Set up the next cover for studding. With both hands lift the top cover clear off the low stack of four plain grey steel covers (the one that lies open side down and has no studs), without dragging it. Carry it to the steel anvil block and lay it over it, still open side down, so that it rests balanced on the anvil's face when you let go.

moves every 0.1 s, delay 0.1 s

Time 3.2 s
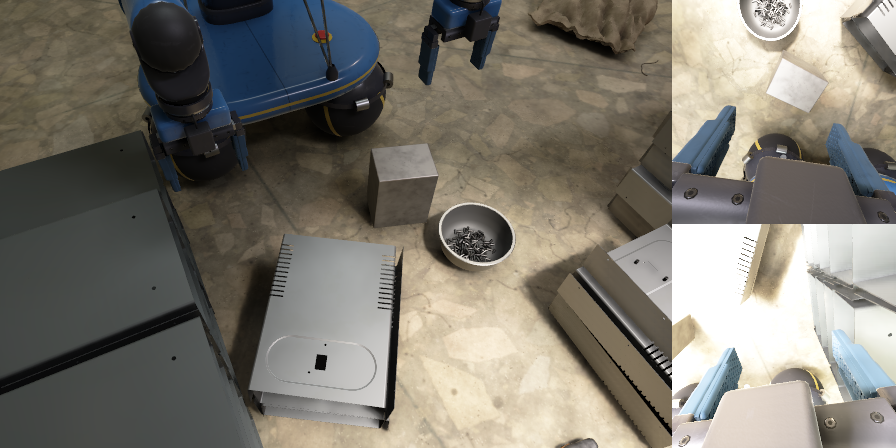C554 R451639374500600500409500459094e419595446 L549631425500600500409500459094e517596494

hold
R501500500499499501500 L498501497498503498500
R503501500498498502500 L494504491494507496500
R505502501496497502500 L491506486490511494500
R507503501495496503500 L489508482488514491500
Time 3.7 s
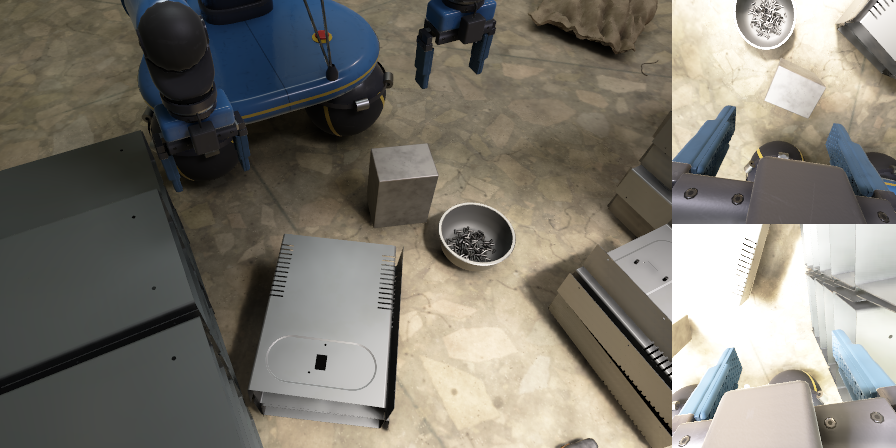C554 R452640374498600497410497457094e420595446 L547632422504600494406501466094e515597496

R508503502494494504500 L487509479486517489500
R509504502493493505500 L486509477485519488500
R510504502493493506500 L486510478485520487500
R511504502492492506500 L486510479485520487500
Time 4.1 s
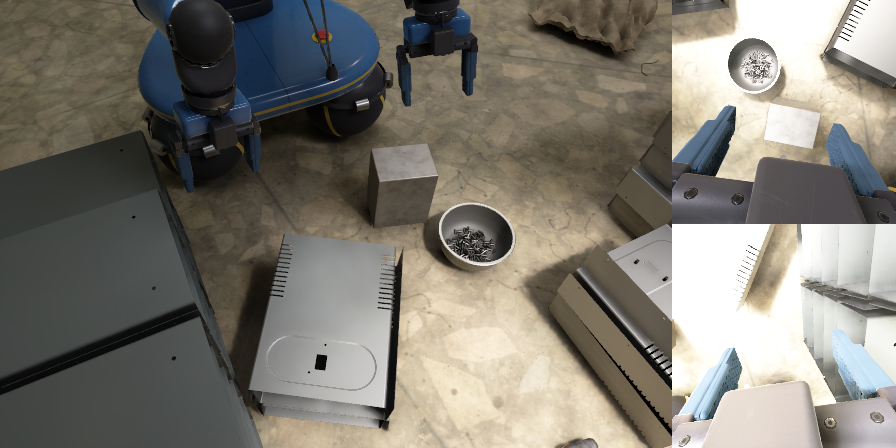C554 R456641375492599487414487450094e420596450 L542636413516594471401513490094e511598504

R511504502492492505500 L487510480485520486500
R511503502492492505500 L488510481486519485500
R510503502493491506500 L498507485487514482500
R510503503493491506500 L514503490487506479500
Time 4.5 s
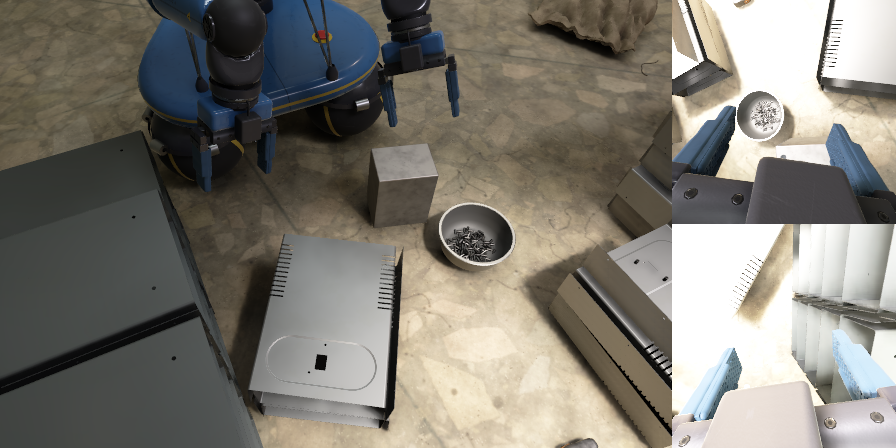C554 R461643376486596474423473442094e421597454 L537640404524581447407535513094e508599513

R510503503493492505500 L522497491486502477500
R511502503492492505500 L520493491485502476500
R511502502492491505500 L513490489485505477500
R511502503493490505500 L504488487486510478500
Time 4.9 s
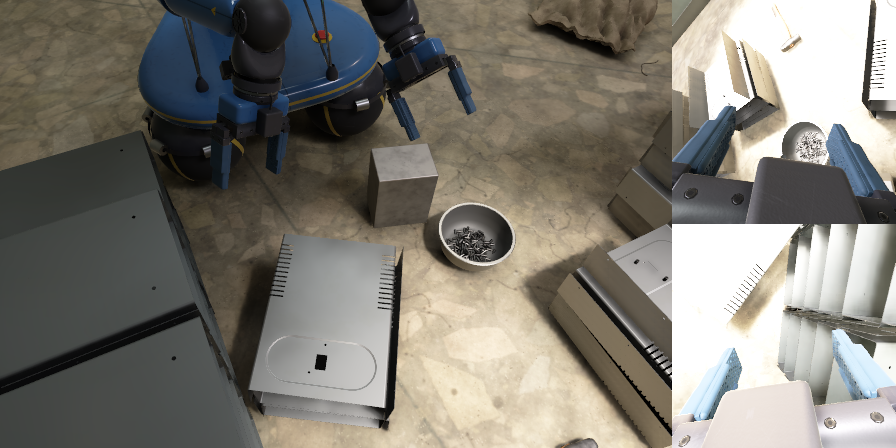C554 R465644377482591462434460437094e421597457 L545639400545557431426567507094e506599519

R511502503493490505500 L493489484487514479500
R511502503493490505500 L483492483489518481500
R511502503493491506500 L474496484492521483500
R511501503493491506500 L468500485494523485500
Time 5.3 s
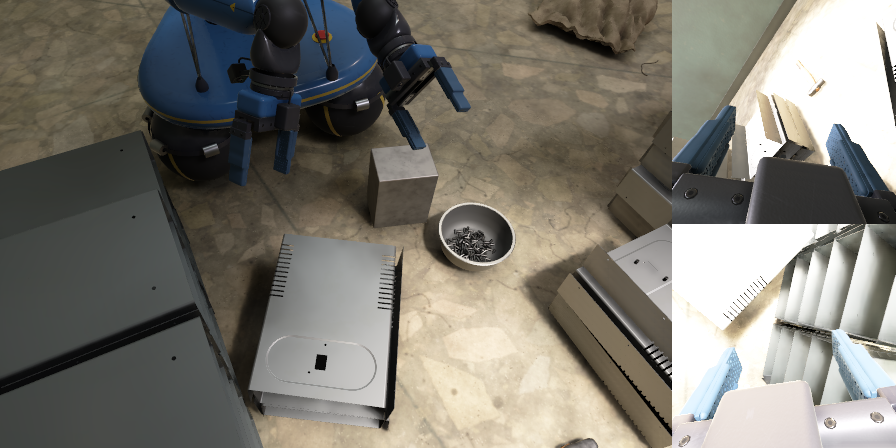C554 R470645378482584450447448432094e420598460 L540635393539529413451587507094e506599521

R511501504493490505500 L464503486496524487500
R510501504493490505500 L462506487498525489500
R510501503493491505500 L462507489499525490500
R511501503494491505500 L463508491500525490500
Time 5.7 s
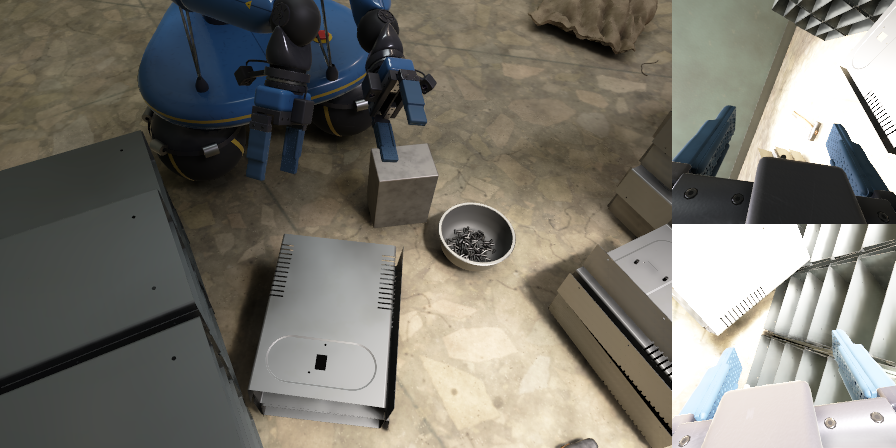C554 R475646380483577438462437432094e420598462 L524637387509520402473595517094e506599520

R511501504494491505500 L465511494503525491500
R510500504494491505500 L468514496507524492500
R510500504494490505500 L475518498510522491500
R511501504494490505500 L483520500512521490500
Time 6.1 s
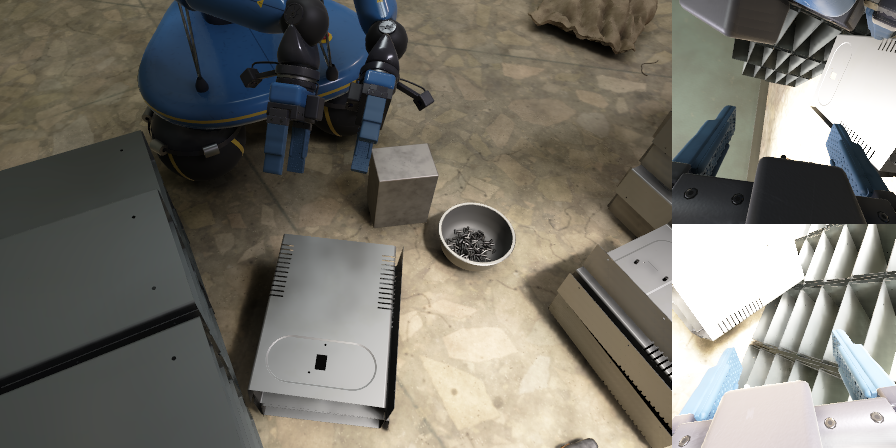C554 R479646381486569429477428434094e419598464 L509642385477528407495595529094e507599514

R510501504494491504500 L490516500513519490500
R509500503494492504500 L497508499511517491500
R508500503495493504500 L501500498508514492500
R507500503496494503500 L502493496504512493500
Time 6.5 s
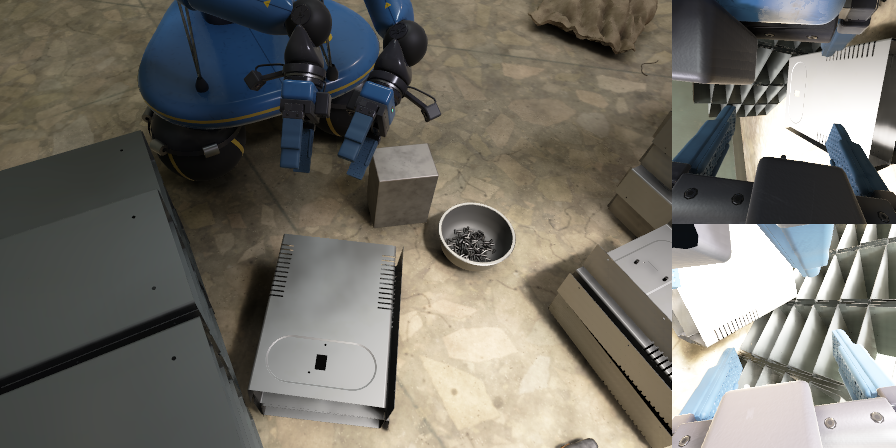C554 R484646383492562422491421439094e418598465 L505648385458547422518588543094e509598506

R505500502498496502500 L501492496501508495500
R502500501499498501500
hold
hold
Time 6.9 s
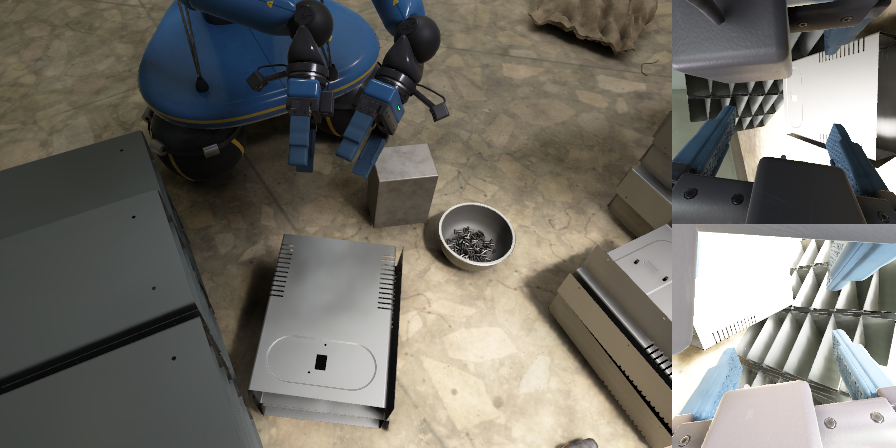C554 R485647384494559420496419441094e418598465 L506646384454551427527586543094e511598501

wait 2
R500500500 L501500500
R500504500e500504500 L501504500e500504499
R500511500e500511500 L500510500e500511499
R500518500e500518500 L500517500e500518499
R500523500e500521500 L500523500e500521499
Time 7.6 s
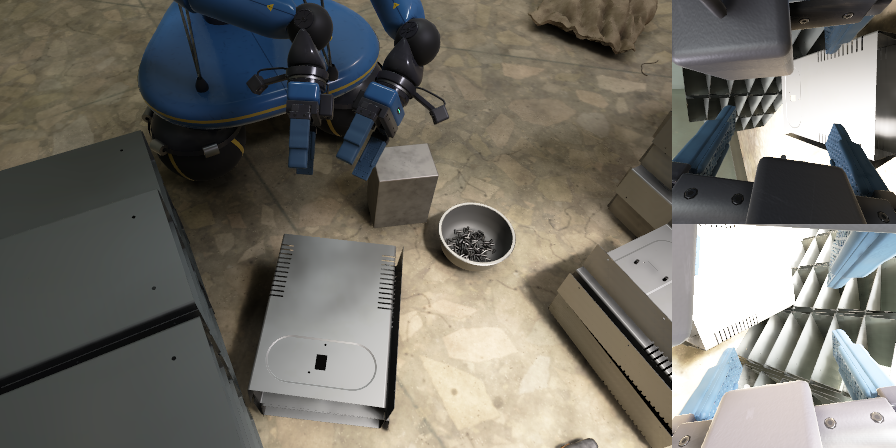C554 R485649384494559420496419441094e418600465 L506648384454551427527586543094e511600501

R500525500e501521500 L500526500e501521498
R500522500e501520500 L500523500e500520498
R500520500e500520500 L500519500e500520499
R500519500e500520500 L500518500e500520500
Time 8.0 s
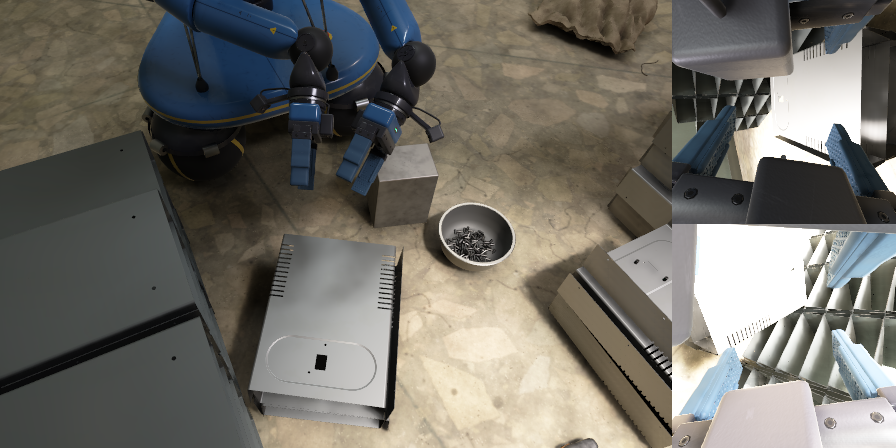C554 R485660384494559420496419441094e418609465 L506659384454551427527586543094e511609501

R500519500e500520500 L500519500e500520500
R500520500e500520500 L500520500e500520499
R500520500e500520500 L500520500e500520499
R500519500e500520500 L500519500e500520499
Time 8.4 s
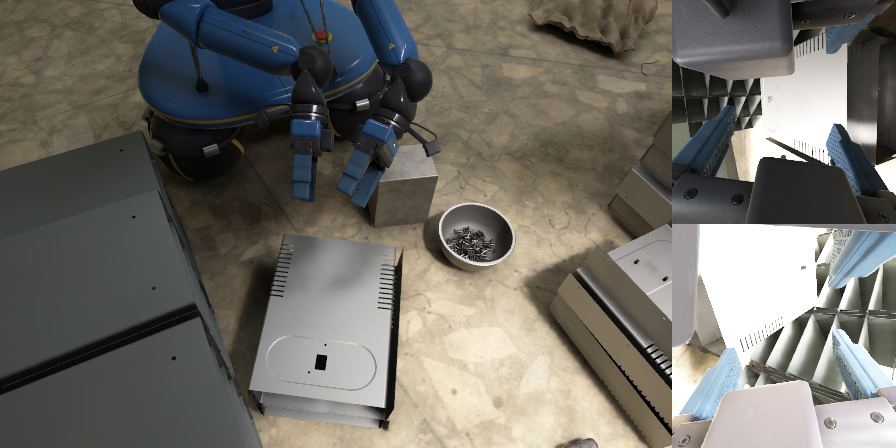C554 R485669384494559420496419441094e418618465 L506667384454551427527586543094e511618501

R500518500e500520500 L500519500e500520500
R500517500e499520500 L500518500e500520500
R500513500e499520501 L500513500e500520501
R500506500e499512500 L500506500e500512501
